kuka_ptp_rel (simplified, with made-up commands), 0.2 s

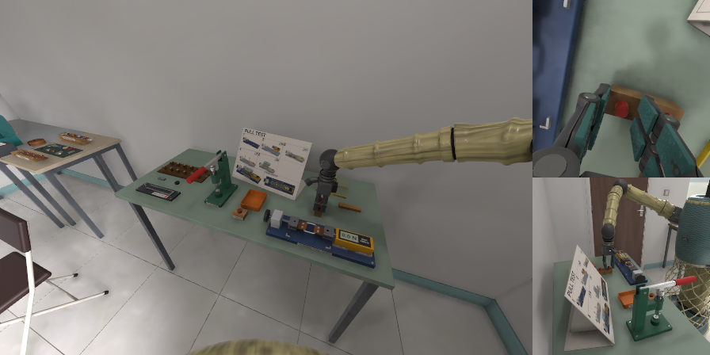R joints 119 30 47 101 -67 -61 -24, 761 -136 60, 0 0 -100, 98 -20 0, 36. Torso joints 600. Base. Camera 138 13 626, 81 13 -57, 16 -99 0

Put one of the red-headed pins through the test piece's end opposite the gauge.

PTP_REL {A1 -0.21, A2 -0.01, A3 0.07, A4 -0.14, A5 -0.12, A6 0.01, A7 -0.02}
